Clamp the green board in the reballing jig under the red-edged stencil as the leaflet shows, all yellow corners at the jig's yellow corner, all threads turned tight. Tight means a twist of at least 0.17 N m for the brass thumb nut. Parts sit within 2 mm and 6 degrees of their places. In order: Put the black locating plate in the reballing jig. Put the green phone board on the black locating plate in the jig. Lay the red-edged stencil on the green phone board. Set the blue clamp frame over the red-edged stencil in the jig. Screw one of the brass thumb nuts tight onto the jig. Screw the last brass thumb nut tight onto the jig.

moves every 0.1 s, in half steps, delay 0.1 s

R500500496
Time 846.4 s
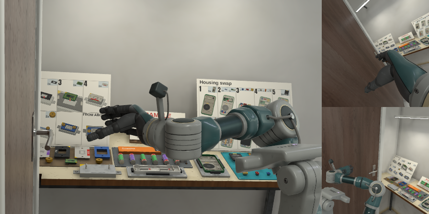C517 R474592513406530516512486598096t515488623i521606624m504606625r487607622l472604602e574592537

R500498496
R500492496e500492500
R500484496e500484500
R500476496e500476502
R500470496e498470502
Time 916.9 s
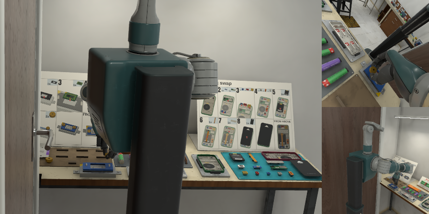C517 R468675670502600498566497424017t515529624i524562625m506560625r490543556l478542551e517601656

R508504484500456498500
R506506484500474500500
R506506488500488500500
R504504492500496498500
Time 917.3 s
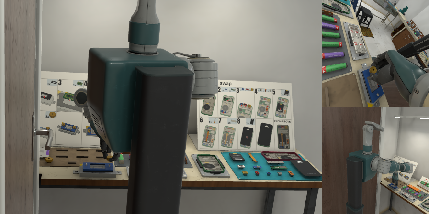C517 R470676667502600498581497442017t515529624i524562625m506560625r490543556l478542551e517601656

R500502496
hold
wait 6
Rt502513497
hold
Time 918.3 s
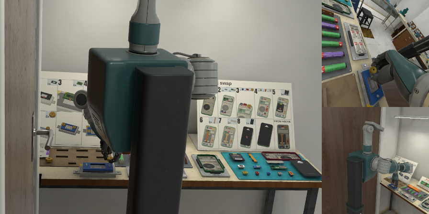C517 R470677667503600498581496442017t515529624i524562625m506560625r490543556l478542551e516601656

hold
R498500496
R498502496
R496504496
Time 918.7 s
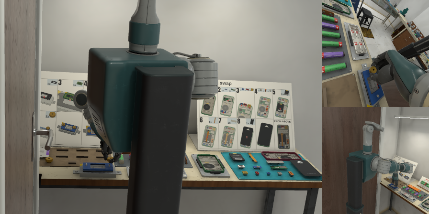C517 R470677667503600498581496442017t516529624i524562625m506560625r490543556l478542551e516601656

R496504496
R498506496
R498506496
R498506496
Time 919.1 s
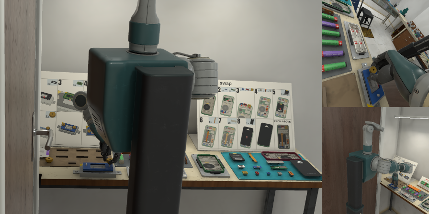C517 R469678666503600498581496442017t516529624i524562625m506560625r490543556l478542551e516602655

R500506496
R500504498
R500502498
hold
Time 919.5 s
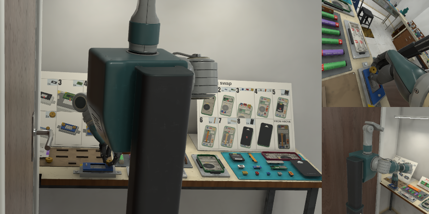C517 R469679666503600498581496442017t516529624i524562625m506559625r490543556l478542551e515603655

hold
R500500498500546500500t502516495i498491497e512504500
R498500496502590500500t502518494i498490497m500493497
R498500498502608500500t502519494
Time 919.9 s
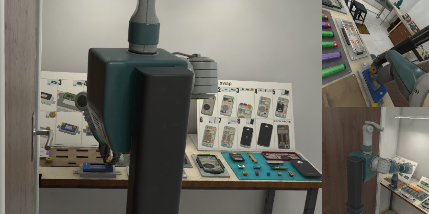C517 R469679666502600497559497419017t515529624i524562625m506559625r490543556l478542551e518604655

R500500498500610500500e568518500
R500500498500612500500
R500500496500612500500e596512496
R500500496500612502500
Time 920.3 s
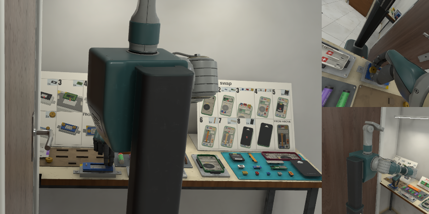C517 R469679667500600497481497402016t515529624i524561625m507559625r490543556l478542551e536607655

R500500496500612502500
R500500496500610500500e607500476
R500500496500608500500
R500500494500596500500e578482478
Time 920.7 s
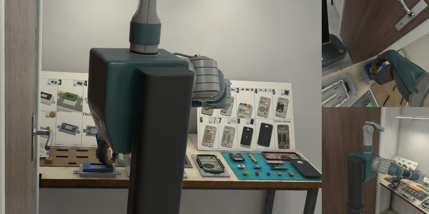C517 R469679668498600498416497446016t514529624i524561625m507559625r490543556l478542551e558607650

R500500494502580500500e556470487
R500502494502572500500t505519494m499493497
R500502494500568502500
R500500492500562502500e528508483
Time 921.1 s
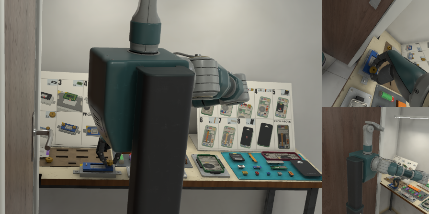C517 R469679668497600500400497499016t514529624i524561625m506559625r490543556l478542551e567601648

R498500492500558500500e527536473
R498500492500562500500e523564461
R496500490502574500500e515594446
R498500492502584500500e499600444
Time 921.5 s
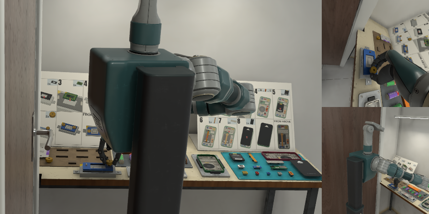C517 R469679668497600501411497545016t514529624i524561625m506560625r490543556l478542551e572614640

R498500494502596500500
R498500496502604498500
R498500496502610498500
R498500494502612498500e407572478
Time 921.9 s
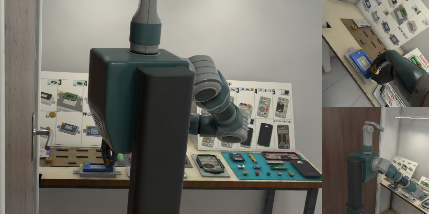C517 R470679668499600502465497594016t515529624i524561625m506560625r490543556l478542551e562632633

R498498494502612498500
R498498494502610498500
R498498494502580498500e416534486
R498498494502536498500
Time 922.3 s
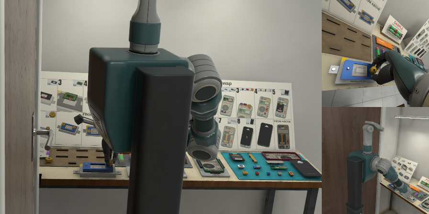C517 R470680667501600503537497593016t515530624i524562625m506561625r490543556l478542551e542643628

R498498496t504517494i498489496m500491496
hold
Rt503514496i498490497m500493497
Rt503512497i498491497m500494498
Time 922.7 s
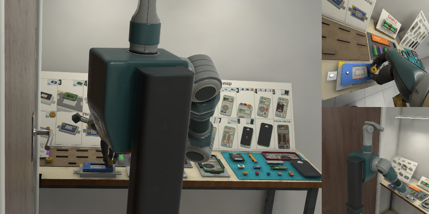C517 R470680667502600503541496591017t516530624i524562625m506561626r490543556l478542551e541643628

Rt503514496m500493497
Rt503516495i498489496m500492497
Rt503518494
hold
Rt502516496i497490497
Rt501507499i499495499m500496499
R496498498500498500500t500499500i501500500m500500499
R496500498500466500500i501501500m500501500
R498500498500422500500t500498500i500502500m500502500
R500500498498394502500t500498500i499502500m500501500e611446521
R500500496498386502500t500496500i500504500m500503500
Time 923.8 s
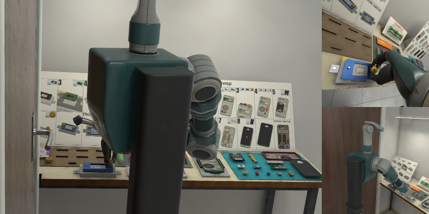C517 R470680667501600504504496600021t516527624i525564626m506564626r490543556l478542551e554637631

R500498496498386502500m500503499
R500498496498388502500t500499500m500503499e581418524
R500498496500396502500
R502498498500408502500m500501500r500500501l500500501e533418535
